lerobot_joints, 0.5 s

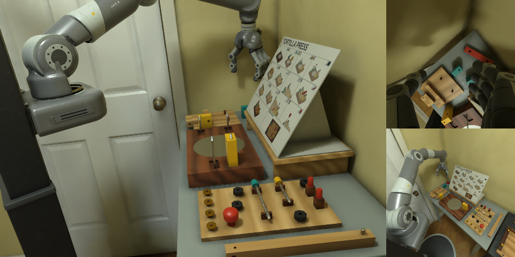R joints -9 59 -30 54 15 83 34, 811 -3 198, 10 18 -98, 23 -96 -15, 105, tips 0 -70 176, 30 58 178, 0 58 178, -30 58 178. Torso joints 861. Base. Camera -100 -926 461, 51 78 -36, 81 -58 -11
{"j1.pos": -9.2, "j2.pos": 59.2, "j3.pos": -29.9, "j4.pos": 54.2, "j5.pos": 14.9, "j6.pos": 83.1, "j7.pos": 33.7, "grip.pos": 69, "thumb_x.pos": 0.0, "thumb_y.pos": -69.5, "thumb_z.pos": 176.1, "index_x.pos": 30.3, "index_y.pos": 58.3, "index_z.pos": 178.2, "middle_x.pos": 0.0, "middle_y.pos": 58.5, "middle_z.pos": 178.3, "ring_x.pos": -30.3, "ring_y.pos": 57.9, "ring_z.pos": 178.2, "t1.pos": 861.0, "forward.pos": 0.0, "left.pos": 0.0, "turn_left.pos": 0.0}

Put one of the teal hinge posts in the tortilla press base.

{"j1.pos": -16.5, "j2.pos": 66.7, "j3.pos": -40.7, "j4.pos": 57.8, "j5.pos": 18.7, "j6.pos": 79.9, "j7.pos": 72.6, "grip.pos": 44, "thumb_x.pos": 0.0, "thumb_y.pos": -51.2, "thumb_z.pos": 176.1, "index_x.pos": 30.3, "index_y.pos": 35.8, "index_z.pos": 178.2, "middle_x.pos": 0.0, "middle_y.pos": 36.4, "middle_z.pos": 178.3, "ring_x.pos": -30.3, "ring_y.pos": 35.5, "ring_z.pos": 178.2, "t1.pos": 861.0, "forward.pos": 0.0, "left.pos": 0.0, "turn_left.pos": 0.0}
